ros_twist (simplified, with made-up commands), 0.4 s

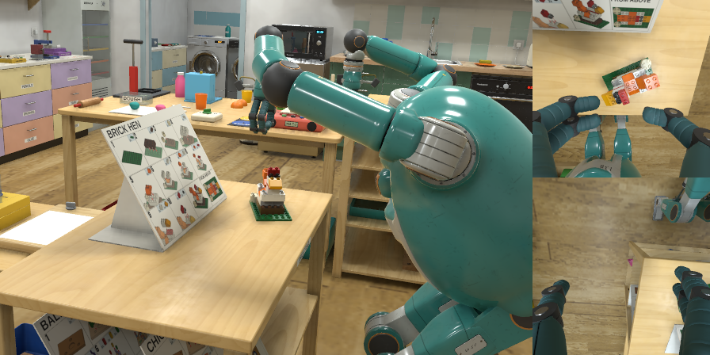R 248 -462 944, 0 1 -100, 0 100 1, 126, tips 0 -75 146, 12 74 147, -12 74 147. L 470 -143 946, 0 -1 -100, -17 -99 1, 46, tips 0 32 130, 12 -31 131, -12 -31 130. Base. Camera 286 1335 1251, 11 -95 -28, -99 -13 5

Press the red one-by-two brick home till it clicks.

right_twist: {linear: {x: 0.000, y: 0.000, z: 0.000}, angular: {x: 0.00, y: 0.00, z: 0.00}}
right_gripper: {position: 0.126}
right_thumb: {thumb_x: 0.000, thumb_y: 0.000, thumb_z: 0.000}
right_index: {index_x: 0.000, index_y: 0.000, index_z: 0.000}
right_middle: {middle_x: 0.000, middle_y: 0.000, middle_z: 0.000}
left_twist: {linear: {x: 0.019, y: -0.001, z: 0.039}, angular: {x: 0.00, y: 0.00, z: 0.95}}
left_gripper: {position: 0.046}
left_thumb: {thumb_x: 0.000, thumb_y: 0.000, thumb_z: 0.000}
left_index: {index_x: 0.000, index_y: 0.000, index_z: 0.000}
left_middle: {middle_x: 0.000, middle_y: 0.000, middle_z: 0.000}
cmd_vel: {linear: {x: 0.000, y: 0.000}, angular: {z: 0.000}}
